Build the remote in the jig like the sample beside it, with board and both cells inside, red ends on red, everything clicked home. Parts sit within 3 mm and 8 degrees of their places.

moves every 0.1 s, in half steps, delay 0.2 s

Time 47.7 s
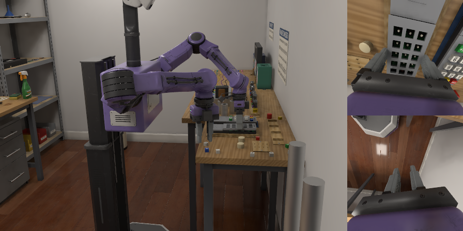C517 R523617550500600500598500520028e458553497 L573641659502600494516506598086e526544718

L497502505504500501500
L498504502509500502500
L500508500511500504500
L500510498511500504500
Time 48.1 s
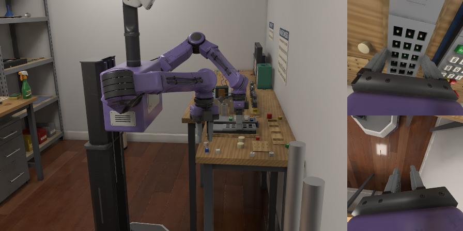C517 R523617550500600500598500520028e458553497 L573642659502600495516505599086e525544718

hold
hold
hold
hold
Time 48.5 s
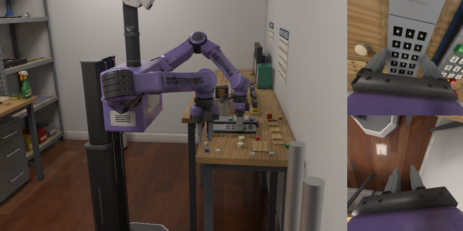C517 R523617550500600500598500520028e458553497 L573643659500600500516500599086e527543714

L500508500
L500518500e507512503
L500528500
L500538500
L500540502
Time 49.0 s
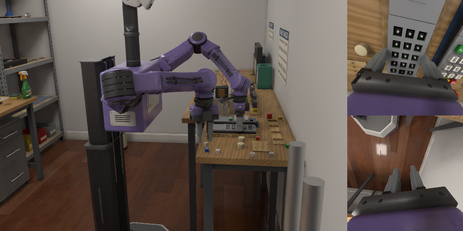C517 R522617550500600500598500520028e458553497 L573643659500600500516500599087e528544713

L500536500
L500518502
L500502502
L500498502
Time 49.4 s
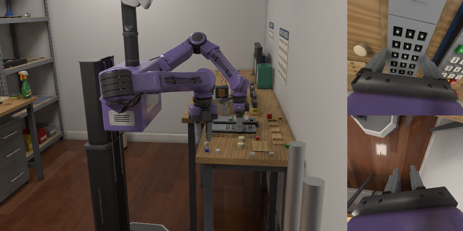C517 R522617550500600500598500520028e459553497 L573644659502600500516499599087e528544713

L500498500498500502510
hold
L498496500
L498484500
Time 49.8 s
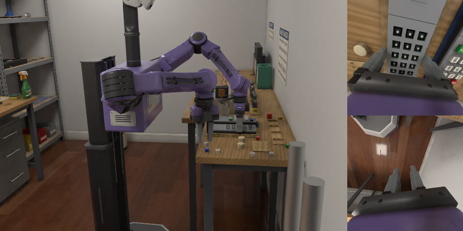C517 R523617550500600500598500520028e458553497 L573644659501600500516500599094e527544714

L500470500
L502460498
L505456493e491488504
L511460484
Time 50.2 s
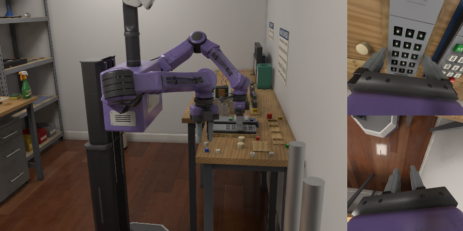C517 R523617550500600500598500520028e458553497 L573641659501600500516500599094e527543714

L521468470500502500500
L534484453500504502500
L546496434500506502460
L559510417500510500460
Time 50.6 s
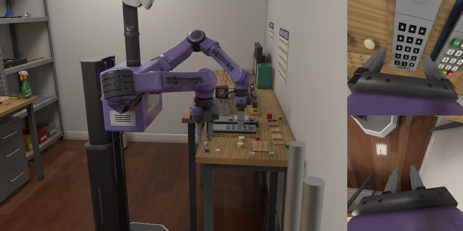C517 R523617550500600500598500520028e458553497 L575635656501600500517500599094e526541714

L565520404500510500460
L564528408500510498474e545548408
L555534418500508498500e539554419
L540538441
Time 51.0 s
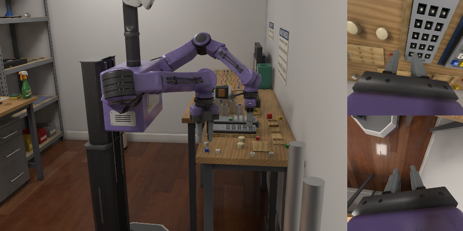C517 R523617550500600500598500520028e458553497 L584636644499600500521500598028e532544702

L526538464
L513528483
hold
hold
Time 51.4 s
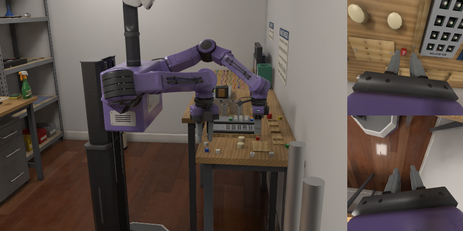C517 R523617550500600500598500520028e458553497 L591642635500600500524500597028e538552691

hold
hold
L498510500500502500500
L498518498
L496522499
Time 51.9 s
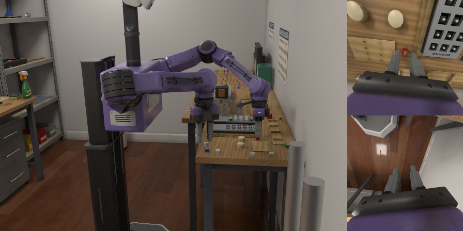C517 R523617550500600500598500520028e458553497 L591643634500600500524500597028e538553689

L498520498
hold
L500508500500500500472
L500502502
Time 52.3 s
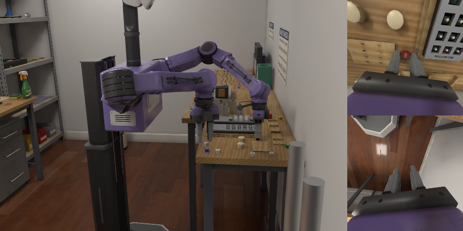C517 R523617550500600500598500520028e458553497 L590646634500600500525500597028e539554689

hold
hold
L500498502
L500484502
L499468504500504500500
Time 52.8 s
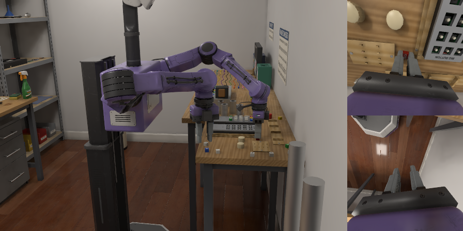C517 R523617550500600500598500520028e458553497 L590647634500600500525500597014e539554689

L499450515500518500500
L497442527500538500500
L494442544500570500500e488488562
L493448558500598502500e487500578
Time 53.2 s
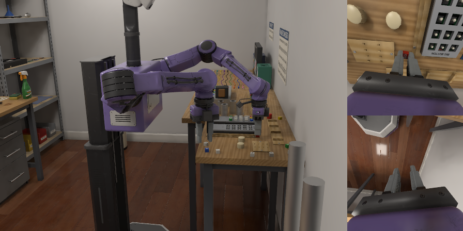C517 R523617550500600500598500520028e458553497 L591642635501600500529500596014e538552690

L493456569500618502500e486510586
L494464573500628500500e484514585
L493470577500632500500e482522585
L493476579502632500500e479526581
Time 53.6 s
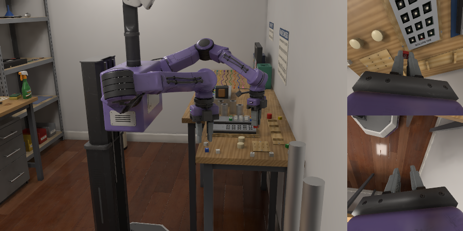C517 R523617550500600500598500520028e458553497 L589634644500600500572500569014e536551701

L493486577502618500500
L494500573502598500500
L495518558500568500500
L496534542500540500500
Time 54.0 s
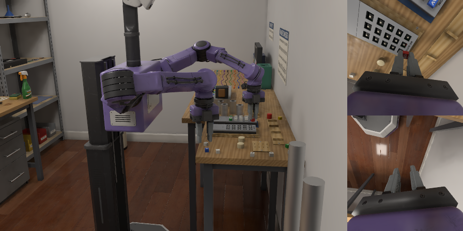C517 R523617550500600500598500520028e458553497 L588630656500600500600500508014e532555714

L497542525500520500500
L498540513
L499528504
L498516502
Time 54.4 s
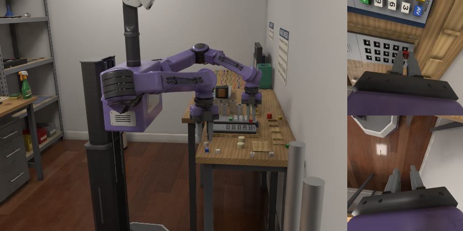C517 R523617550500600500598500520028e458553497 L588635663500600500599500484014e530558720

hold
hold
hold
L500502500
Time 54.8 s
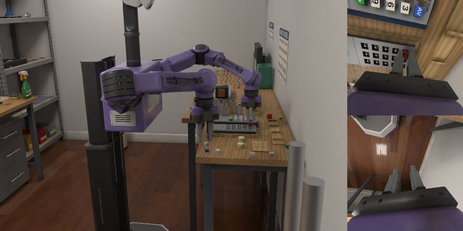C517 R523617550500600500598500520028e458553497 L587638663500600500599500483014e531560721

L500504500
L500508500
L500510500
L500510500
L500508500
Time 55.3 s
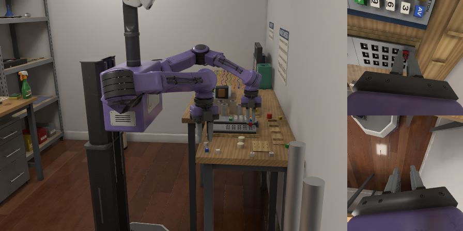C517 R523617550500600500598500520028e458553497 L587638663500600500599500483014e531560721

hold
hold
hold
hold
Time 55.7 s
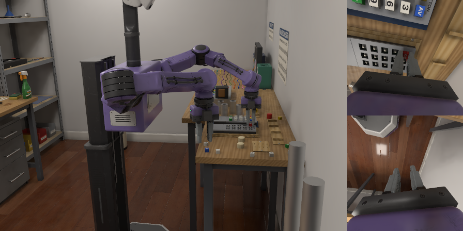C517 R523617550500600500598500520028e458553497 L587640663500600500599500483014e531560720

L500500500500500500510
L500500500500500500505
hold
hold
L500498500
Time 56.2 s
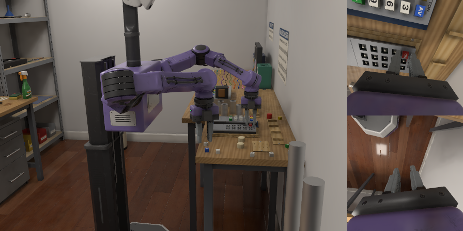C517 R523617550500600500598500520028e458553497 L587640663500600500599500483019e531560720

L500492500
L500490500
hold
L500496502500500500488
hold
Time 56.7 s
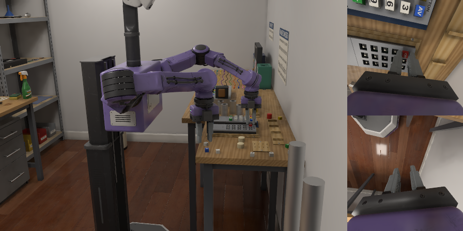C517 R523617550500600500598500520028e458553497 L587639663500600500599500483019e531560720

hold
hold
L500506500
L500516500e502512502
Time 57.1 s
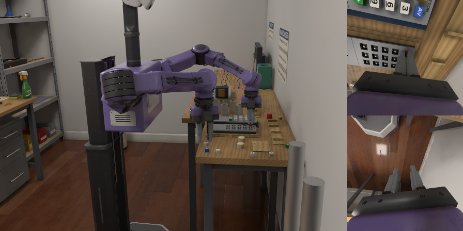C517 R523617550500600500598500520028e458553497 L588639663500600500599500483005e531560721

L500530500e506518499
L500538500e506520499
R500500500 L498540500e507520497
L498542500
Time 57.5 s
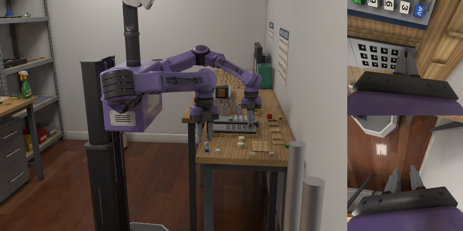C517 R523617550500600500598500520028e458553497 L588640663501600500599499483005e531561721

L498528500
L498504500
L498484502
L500466508
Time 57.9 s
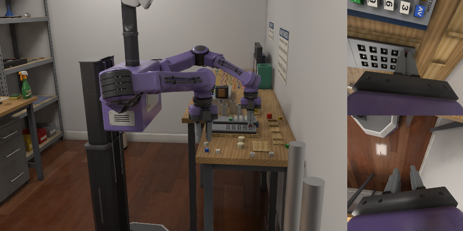C517 R522617550500600500598500520028e458553497 L588640663502600500599498484005e531562721

L503450526
L506442552
L513450587e467498549
L522464624e459508561
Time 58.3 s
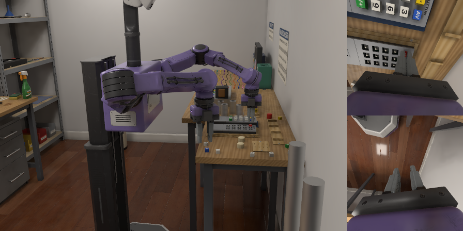C517 R523617550500600500598500520028e458553497 L588636665500600500599500483005e530560722

L527474652500502502518e454518566
L530478667e453520562
L528482664e457520553
L525488650e463516542
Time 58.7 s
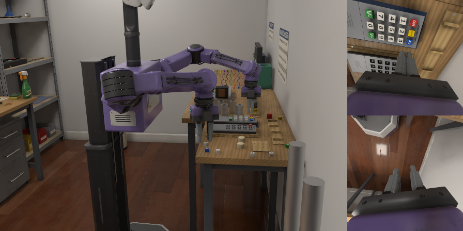C517 R523617550500600500598500520028e458553497 L591630684500600500599500483020e524560730

L521502628e472520532
L517518607
L514540583
L509560559
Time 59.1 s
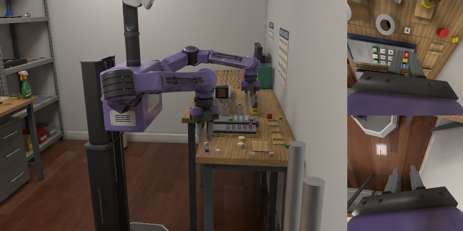C517 R523617550500600500598500520028e458553497 L595628707500600499598500482023e518563738

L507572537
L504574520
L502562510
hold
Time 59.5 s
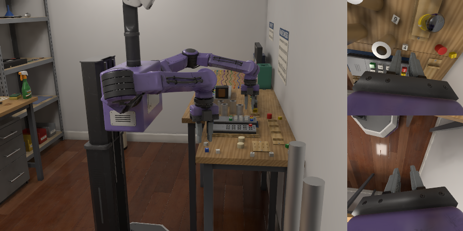C517 R523617550500600500598500520028e458553497 L596635716499600500598500482023e517566739

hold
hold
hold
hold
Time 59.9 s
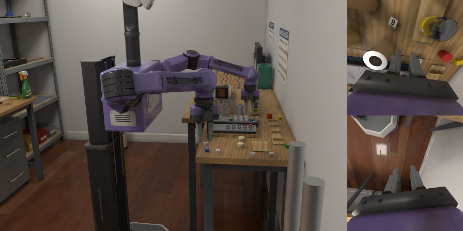C517 R523617550500600500598500520028e458553497 L596643717500600500598500482023e518568739

L500486498
L504470497
L513462491500498500500
L522464486500492500500
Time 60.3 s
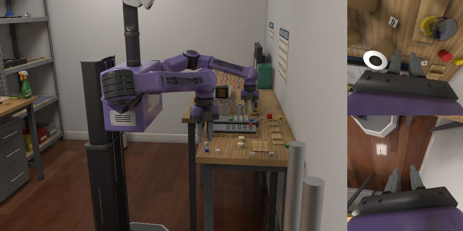C517 R523617550500600500598500520028e458553497 L596642717500600500598500482023e518568739

L536478477500486500500
L546492473500482500505
L549508470500480500500
L546520473500482500500
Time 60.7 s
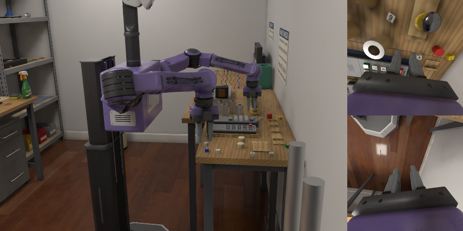C517 R523617550500600500598500520028e458553497 L600637715500600500599500487023e520566737

L533530479500486500500
L522536488
L511528494
L506516497500498498500
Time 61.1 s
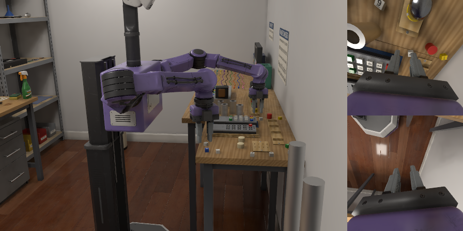C517 R523617550500600500598500520028e458553497 L607640711499600500600501496028e527567729

hold
hold
hold
L506502499500490500500e504510497
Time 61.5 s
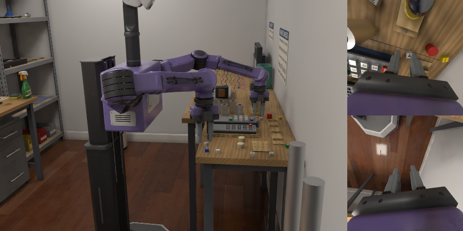C517 R523617550500600500598500520028e458553497 L608643710500600500600500497028e528568727

L511502496500480500500e506508491
L517504493500472500500
L517504493502470500500
L513508493502476500500
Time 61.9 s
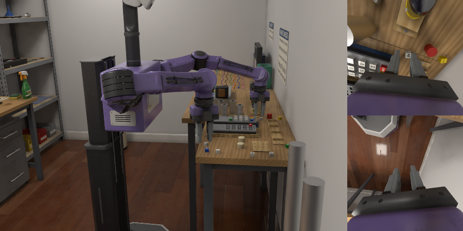C517 R523617550500600500598500520028e458553497 L609643710500600500600500503028e529569727

L508514498
L504516499
L502516500
hold
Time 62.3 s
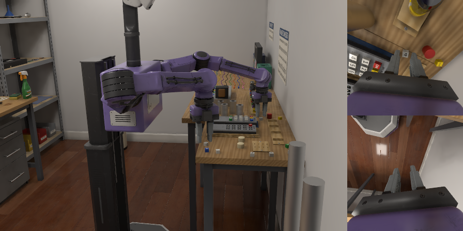C517 R523617550500600500598500520028e458553497 L611645709500600501599500515028e531569724

L500506500500500500472
hold
hold
hold
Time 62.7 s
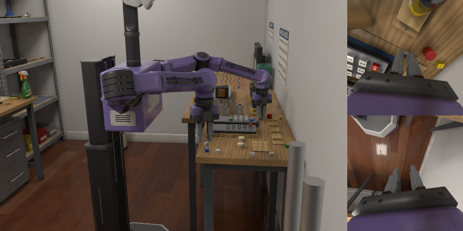C517 R523617550500600500598500520028e458553497 L611647709500600500599500516015e531570723

L498498500
L498484500
L498466498
L495442495500504500500
L489426488500512500500
L481424477500526500500
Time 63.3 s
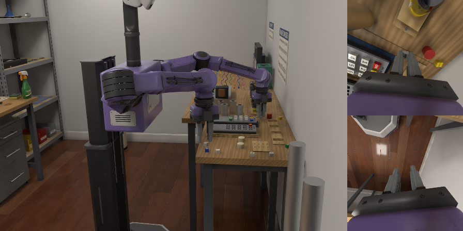C517 R523617550500600500598500520028e458553497 L611644709500600500599500516014e531569724

L471434465500542500500
L456450450500562500500e475482529
L445466435500580502500e474494532
L434480423500598502500e476502531
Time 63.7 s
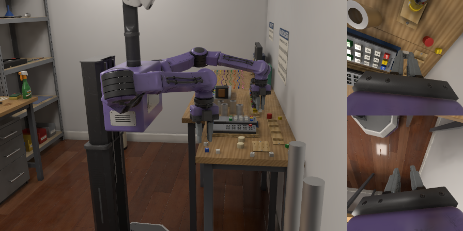C517 R523617550500600500598500520028e458553497 L608633705501600500600499501014e528564726

L429492418500612502500e480500524
L426498414500622502500e482504522
L426502413498626500500
L424502413498628500500
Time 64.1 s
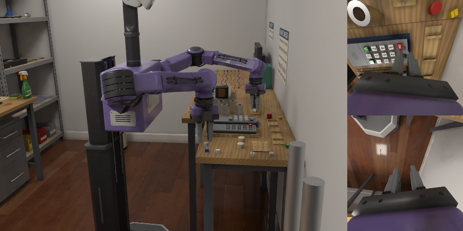C517 R523617550500600500598500520028e458553497 L598630694500600501587500451014e524563731

L424504411498628502500
L421506407500622502500
L419512406500614502500e507510495
L429524418500590500500e511516492
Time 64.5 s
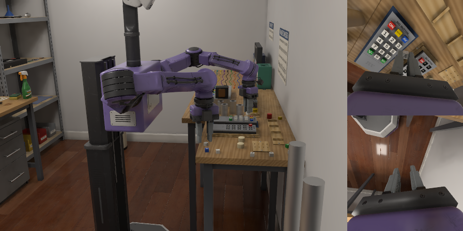C517 R523617550500600500598500520028e458553497 L586630680500600500535500406014e522564733

L443534436498564500500
L464538460498536500500
L482536479
L492526491
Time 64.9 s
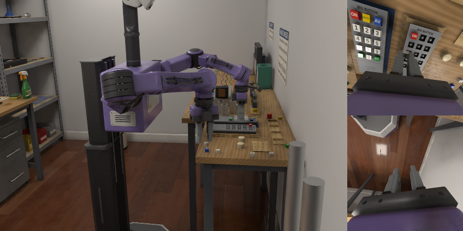C517 R523617550500600500598500520028e458553497 L576634667500600500488500401014e524566732

hold
hold
hold
hold
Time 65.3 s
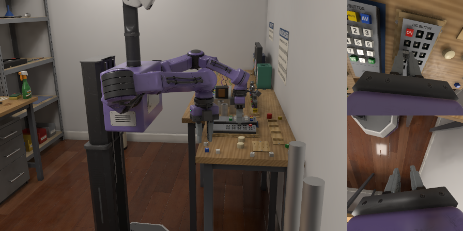C517 R523617550500600500598500520028e458553497 L574638665500600500483500401014e525567732

L500502500
L500506500
L500510498
L500512500
L500510500
L500508500
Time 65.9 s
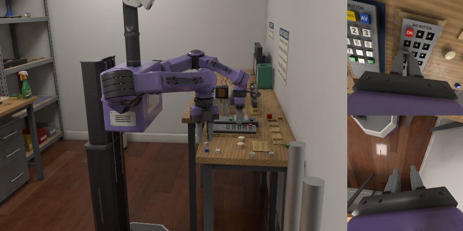C517 R523617550500600500598500520028e458553497 L574638665500600500484500401014e525567732

hold
hold
hold
hold
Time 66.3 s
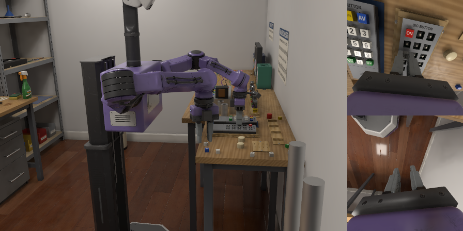C517 R523617550500600500598500520028e458553497 L574640665500600500484500401014e525568731

L500498500
hold
L500498500500500500510
L500500500500500500505
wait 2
L500498500
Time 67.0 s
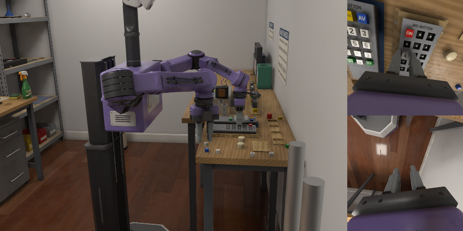C517 R523617550500600500598500520028e458553497 L574640665500600500484500401023e525568731

L500494500
L500490500
hold
L500494500500500500488
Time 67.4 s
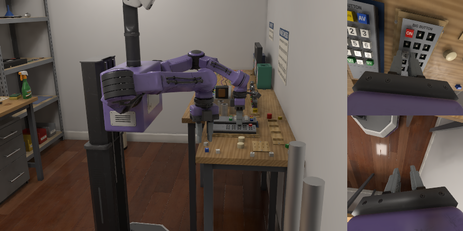C517 R523617550500600500598500520028e458553497 L574639665500600500484500401019e525568731

hold
L500500500
hold
L498502500
L498512500
L498522500
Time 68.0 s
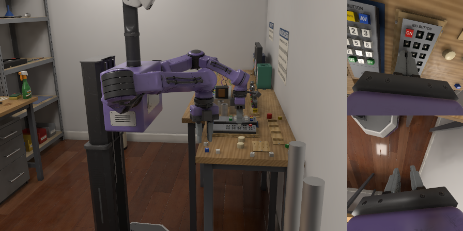C517 R523617550500600500598500520028e458553497 L574639665500600500484500401005e525567731

L500534500
L502536500
L500538502
L500534500
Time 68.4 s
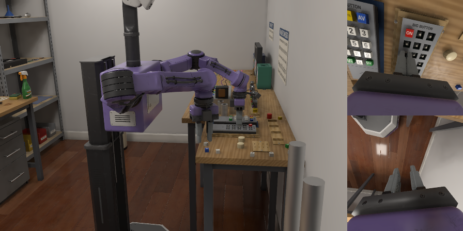C517 R522617550500600500598500520028e458553497 L574640665501600500484500401005e525568731

L500516502
L500494502
L499476504e493496507
L494462511
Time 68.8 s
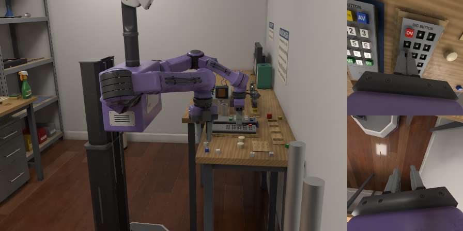C517 R522617550500600500598500520028e458553497 L574640665501600500484500401005e525568731

L480452534500496500500
L463460560500492500500
L449476593500488500500
L435494617500482500523
